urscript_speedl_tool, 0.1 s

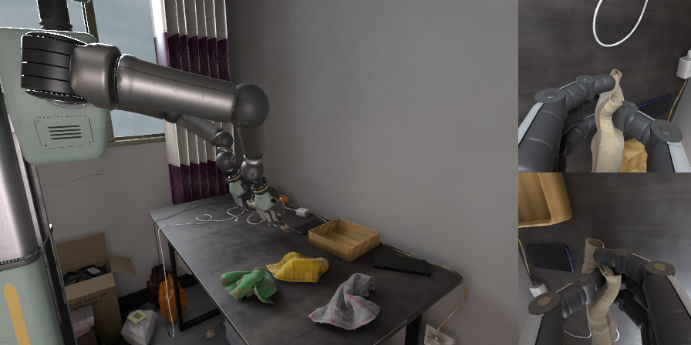R 53 418 966, 36 90 24, -75 43 -50, 0, tips 0 -6 142, 23 -1 142, 0 12 148, -23 2 144. L -51 417 1128, 37 90 24, 75 -44 49, 1, tips 0 7 142, 23 1 143, 0 -11 147, -23 -5 145. Base. Camera 1255, -1 23 97, 100 4 0

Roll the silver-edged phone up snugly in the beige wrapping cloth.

speedl(in_tool([0.003, -0.099, 0.078, 0.07, 0.00, 0.00]), a=5) # right
rq_move(255) # right
set_thumb([0.000, 0.000, 0.000]) # right
set_index([0.000, 0.000, 0.000]) # right
set_middle([0.000, 0.000, 0.000]) # right
set_ring([0.000, 0.000, 0.000]) # right
speedl(in_tool([-0.008, 0.100, 0.074, -0.11, -0.01, 0.00]), a=5) # left
rq_move(255) # left
set_thumb([0.000, 0.000, 0.000]) # left
set_index([0.000, 0.000, 0.000]) # left
set_middle([0.000, 0.000, 0.000]) # left
set_ring([0.000, 0.000, 0.000]) # left
set_base([0.000, 0.000, 0.00])
